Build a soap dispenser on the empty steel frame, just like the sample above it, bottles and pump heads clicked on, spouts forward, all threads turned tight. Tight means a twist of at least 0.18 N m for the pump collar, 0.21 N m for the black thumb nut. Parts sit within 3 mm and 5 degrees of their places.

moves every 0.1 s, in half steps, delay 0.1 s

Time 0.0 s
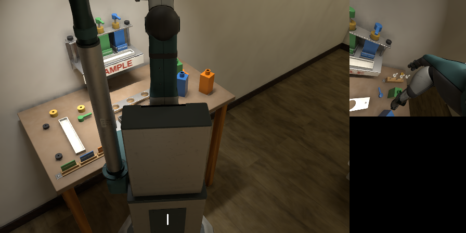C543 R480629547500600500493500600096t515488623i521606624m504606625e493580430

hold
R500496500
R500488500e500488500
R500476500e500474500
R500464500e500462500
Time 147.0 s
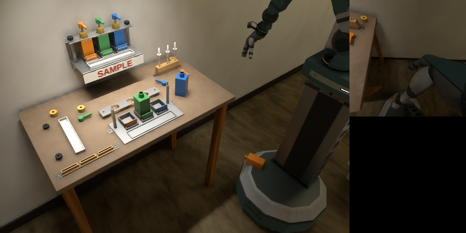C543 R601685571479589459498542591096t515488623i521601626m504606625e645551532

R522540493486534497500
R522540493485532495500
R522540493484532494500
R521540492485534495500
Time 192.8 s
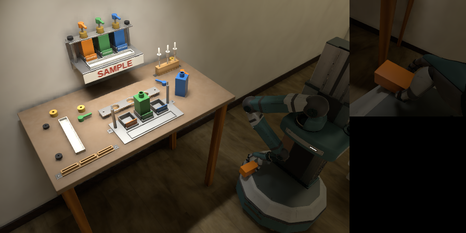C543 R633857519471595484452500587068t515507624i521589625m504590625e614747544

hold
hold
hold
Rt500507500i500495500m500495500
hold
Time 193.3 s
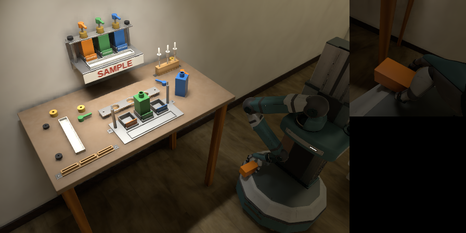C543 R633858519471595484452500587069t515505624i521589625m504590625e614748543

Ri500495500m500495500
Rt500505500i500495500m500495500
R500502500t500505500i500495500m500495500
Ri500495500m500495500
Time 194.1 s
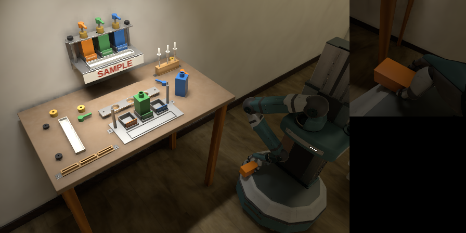C543 R633858520472595484452500588052t515512624i521579625m504580625e614748543

Rt503541488i499475494m501487497
Ri499474494
Rt503540487i499472493m501484496
hold
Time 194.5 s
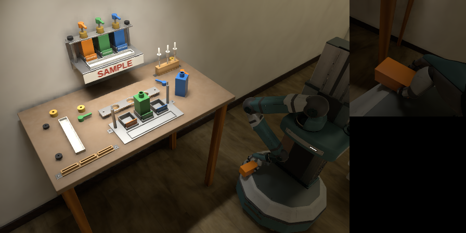C543 R633859520472595484452500588048t515517624i521579625m504579625e614748543

Rm500484496
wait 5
R500482500
R500466500
R500458500
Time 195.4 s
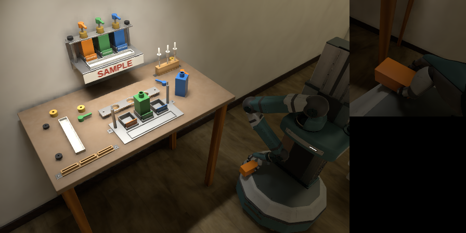C543 R633856519472595484452500587047t515516624i521579625m504579625e614748544

R500458500
R498460501
R500464500
R500472500
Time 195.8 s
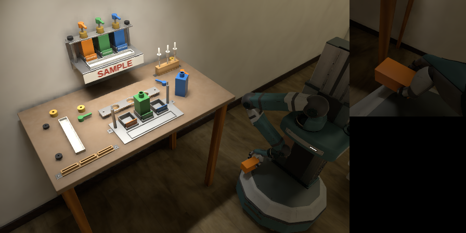C543 R633847520472595485452500588047t515516624i521579625m504579625e612741546

R500482500
R499490498
hold
hold
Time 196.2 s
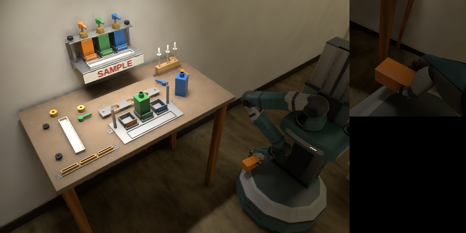C543 R633844519472595484452500588047t515516624i521579625m504579625e611738546

hold
hold
R500498500
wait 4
R500494500
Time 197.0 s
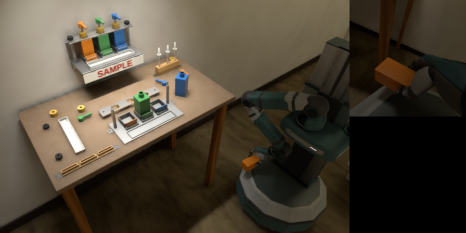C543 R633843520472595484452500588047t515516624i521579625m504579625e611738546

R500486500e500484500
R500478500e500476500
R500472500e500470500
R500466500e500464500
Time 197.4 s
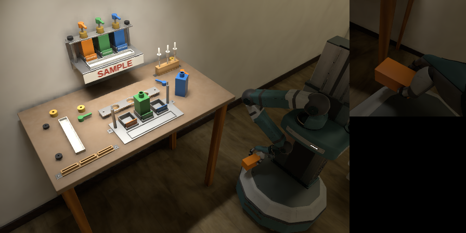C543 R633840520472595484452500588047t515516624i521579625m504579625e611735546

R500458500e500456500
R500452500e497452499
R500446500e497448502
R500444500e497446502
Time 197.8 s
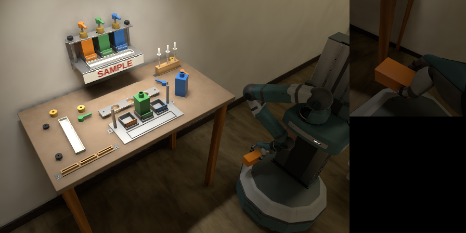C543 R633830520472595484452500588047t515516624i521579625m504579625e611726546

R500448500e497450499
R500454500e499454498
R500456500e499454498
R500454500e499454498
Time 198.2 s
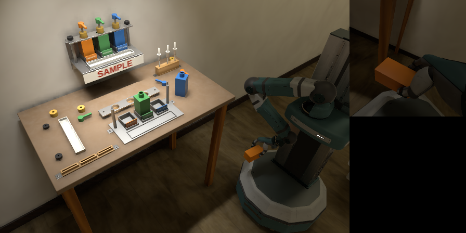C543 R633819520472595485452500588047t515516624i521579625m504579625e611716547

R500454500e499454498
R500456500e499456498
R500456500e499456498
R500454500e497454499
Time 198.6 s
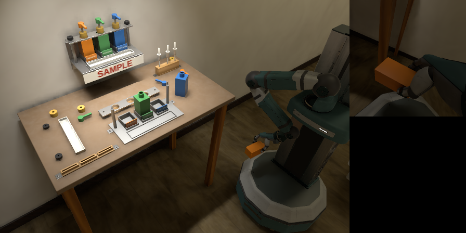C543 R633809520472595485452500588047t515516624i521579625m504579625e611706547

R500456500e497456499
R500460500e499458498
R500458500e499456498
R500454500e499454498
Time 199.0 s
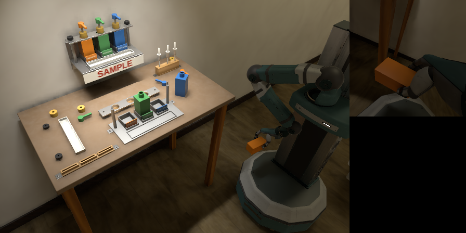C543 R633800520472595485452500588047t515516624i521579625m504579625e611696547

R500452500e497454499
R500460500e499460498
R500460500e499460498
R500456500e499456498
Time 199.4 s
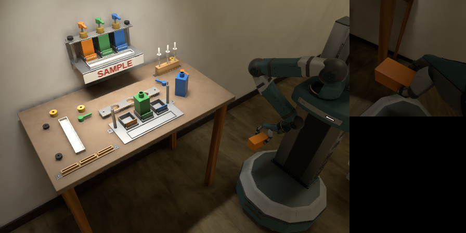C543 R633791520472595485452500588047t515516624i521579625m504579625e611687547

R500454500e499454498
R500456500e499456498
R500458500e499458498
R500460500e499458498
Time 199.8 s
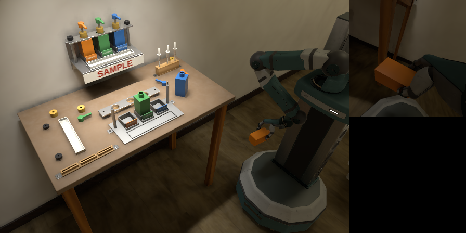C543 R633781520472595485452500588047t515516624i521579625m504579625e611677547

R500456500e499456498
R500456500e499456498
R500454500e499456498
R500454500e499456498
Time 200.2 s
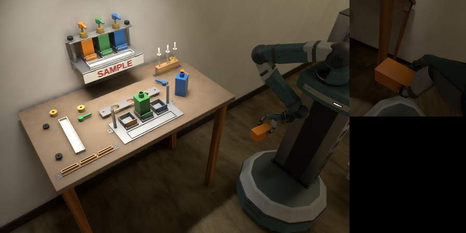C543 R633772520472595485452500588047t515516624i521579625m504579625e611668547

R500458500e499458498
R500458500e499458498
R500460500e499458498
R500464500e501462497
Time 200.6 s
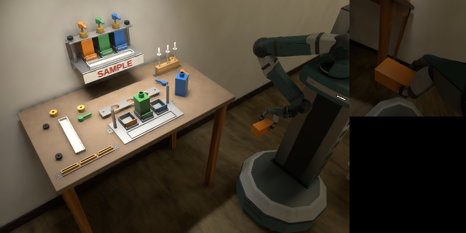C543 R633762520472595485452500588047t515516624i521579625m504579625e611659547

R500472500e501468497
R500478500e499476498
R500486500e499486498
hold
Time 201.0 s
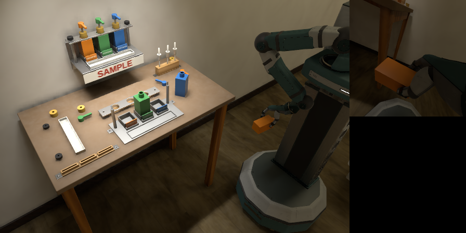C543 R633757520472595484452500588047t515516624i521579625m504579625e611652546

R500496500
Rt502540487
hold
hold
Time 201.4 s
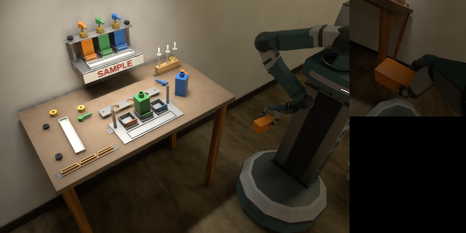C543 R633756520472595485452500588048t515516624i521578625m504579625e611651546

R480480520502496496500
R459462543505494492500
R448448559506494491500
R444444569506494491500
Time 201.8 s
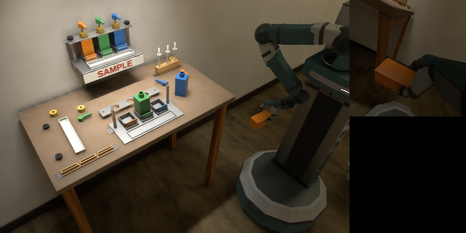C543 R628751526475596486449500586047t514516624i521578625m504579625e610642549

R445440573506496491500
R448440578505496490500
R452440581507494488500
R455438581508494490500
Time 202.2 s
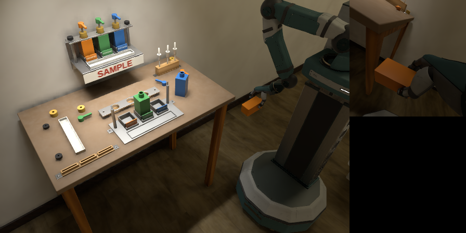C543 R616739542483598490446500584047t514516624i521578625m504579625e612614554

R457434577510490489500
R457428570511482488500
R459426555516476488500
R458428539516472488500
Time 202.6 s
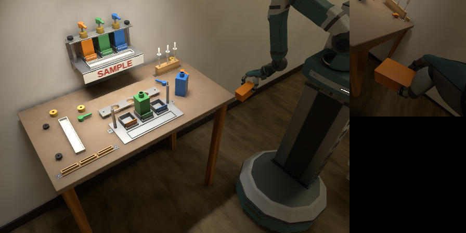C543 R607724558492600496438498578047t514516624i521578625m504579625e620589553

R460432526517470486500
R462436519519468488500t505540487m501485497
R463436516519468488500
R464438514517470489500
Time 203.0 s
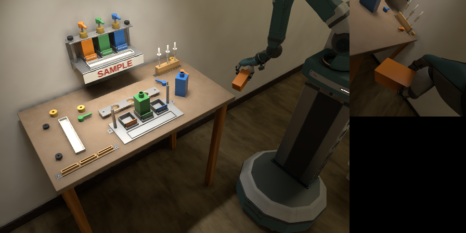C543 R600710564502600509421496561048t514516624i521578625m504579625e625572544

R463438512517470489500
R461438513519470488500
R463438512519470488500
R462442510520470490500
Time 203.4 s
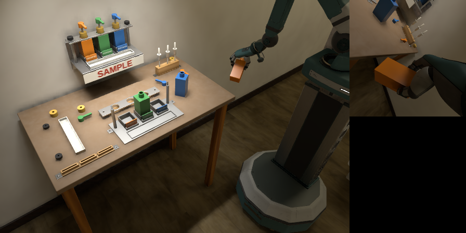C543 R592697568506597523409496541048t515516624i521578625m504579625e630561536

R457450504519470493500
R456460497520470494500
R456472490522470498500
R454482484523470499500
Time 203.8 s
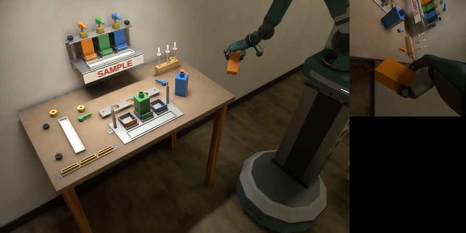C543 R583686569505592539402497518048t515516624i521578625m504579625e634555529

R453490478524470501500
R451498472523470502500
R450504466524472504500
R450506463523472507500
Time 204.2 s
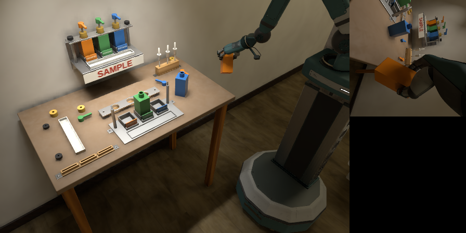C543 R572685565494583555400495495047t515516624i521578625m504579625e630556526

R451508460525472505500
R451508460526472507500
R451508457526472507500
R452508455524474508500
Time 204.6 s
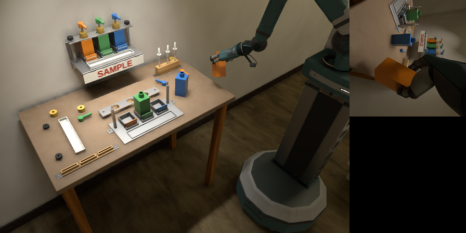C543 R561686558477571567404494474047t515516624i521578625m504579625e622561524

R453510452525474510500
R454510451527474509500
R453508449527474509500
R454510446526476512500
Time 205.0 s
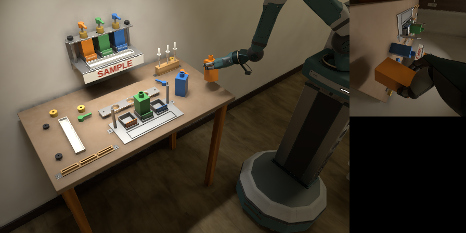C543 R550687549460555573411496455047t515516624i521578625m504579625e613568520

R454516446526476512500
R458526449525478510500
R472538463517486508500
R487544480509492506500
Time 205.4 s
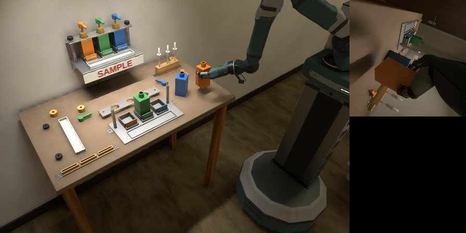C543 R540691538444538574420499440047t515516624i521578625m504579626e604578515

R496536490
R500522496
R501510497
R499504498
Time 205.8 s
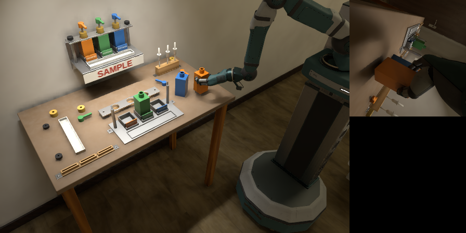C543 R539698537442535574421499439047t515516624i521578625m504579626e599587515

hold
R500500500
hold
R502500499502500499500
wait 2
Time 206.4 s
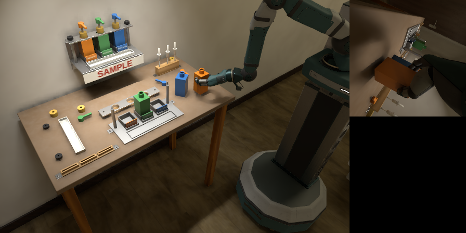C543 R539698536442535574421500439047t515516624i521578625m504579626e599588515

hold
R500506500499500503500
R502512499500500504500
R502516499502500503500
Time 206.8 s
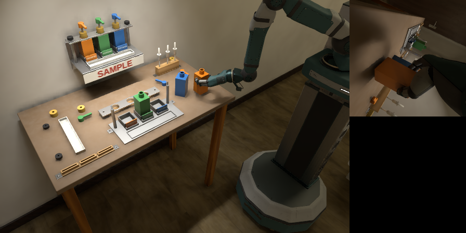C543 R539699536442534574421499439047t515516624i521578625m504579626e598589515

R502512499502500503500
R502506499
hold
hold
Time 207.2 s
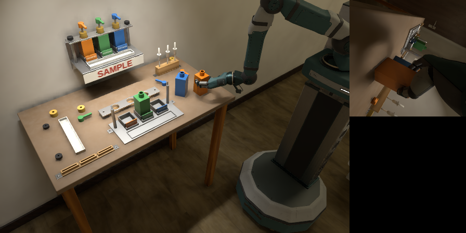C543 R540701536441532574421498438047t514516624i521578625m504579626e597592515

Rt502521496i500486498m500492499
Rt501500500i500500501m500499500
Rt500498500i500502500m500502500
Rt500496500i500504500m500504500
R500502500t501489499i500510499m500510499
Rt501480499i500519499m500518499
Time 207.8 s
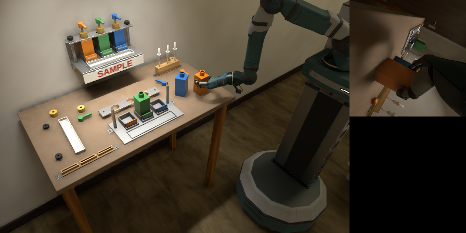C543 R540701536441532574421498438055t514512624i521582626m504583626e597592515

Rt501486500i500513500m500512500
Rt500493500i500505500m500505500
Rt500501500
hold
Rt500501500
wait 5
R502490496
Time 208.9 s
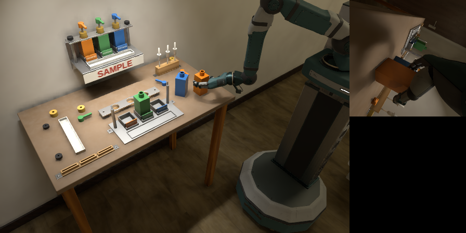C543 R540701536441532574421498438082t515498624i521596625m504596625e597592515

R506472491500498500500
R510454489
R510442489500498500500
R508442490
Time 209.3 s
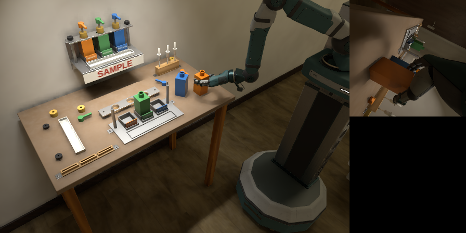C543 R541695535440532574422498438082t515498624i521596625m504596625e599587514

R507448493
R506460494
R504472495500500500500
R502484499
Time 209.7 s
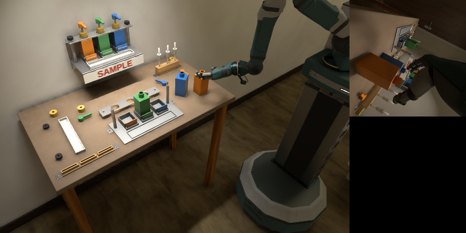C543 R542684533440532573423498437082t515498624i521596625m504596625e605576512

R500492500
hold
hold
hold
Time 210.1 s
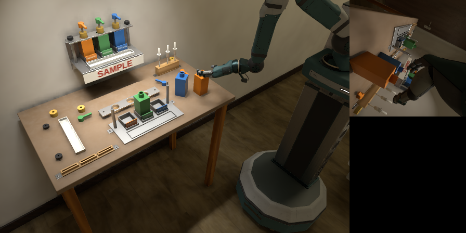C543 R542682532440532573423498437082t515498624i521596625m504596625e606574511

R498468501497500499500t500499500i500501500m500501500
R494436502492502498500
R487442501481506496500
R479466501471508492500
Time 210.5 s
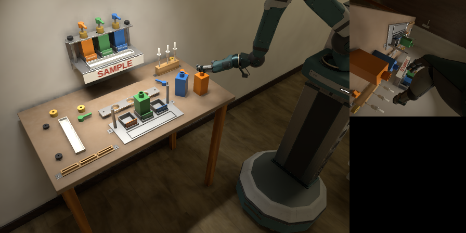C543 R542674533441536572422496438084t515497624i521597625m504596625e611568510

R473486503466510491500
R472496504466512491500
R473502503466514491500
R475502502466514491500
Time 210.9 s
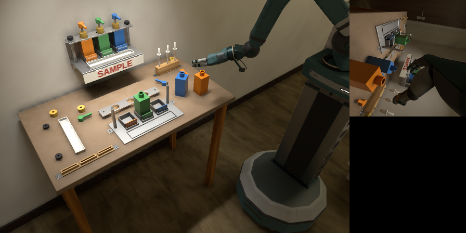C543 R536672533449556565416487447084t515497624i521597625m504596625e617561509

R475502502466516491500
R473502503467516493500
R473502503469516492500
R472504501467518490500
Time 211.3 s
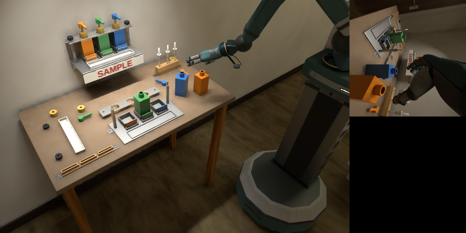C543 R531674533461574554410480461084t515497624i521597625m504596625e618560510

R472504501467518490500
R473504503469518492500
R473502503471520492500
R473502503470520491500
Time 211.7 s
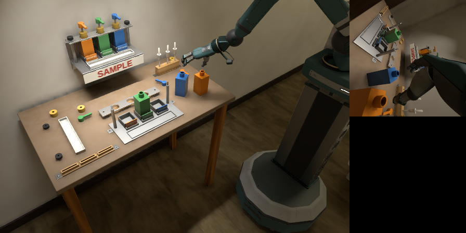C543 R526675534473588539404480479084t515497624i521597625m504597625e617561510

R475504502470522491500
R475504502471522492500
R473504503473522491500
R473504503473524491500
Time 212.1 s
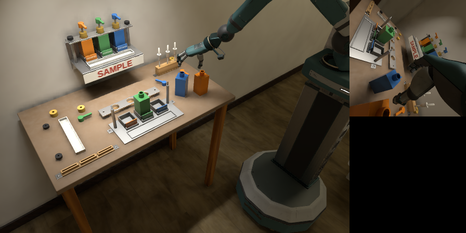C543 R521676534484596522401484499084t515497624i521597625m504597625e615563511

R473506503473524491500
R474508505475526490500
R474514505475526490500
R476524503479524492500
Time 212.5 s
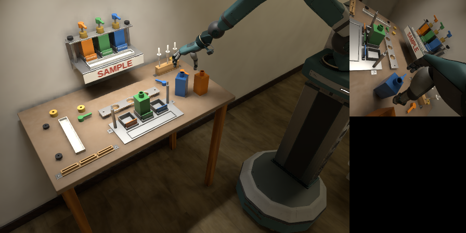C543 R515678534495600505402494520084t515497624i521597625m504597625e611568513

R484538501485516495500
R491544501492510498500
R496536500
R500524500
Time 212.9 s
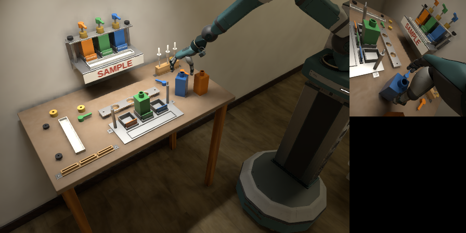C543 R512686534498600495405500532084t515497624i521597625m504597625e606575514

R500512500500500500500
hold
hold
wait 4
R500518500t500507500i500495500m500495500
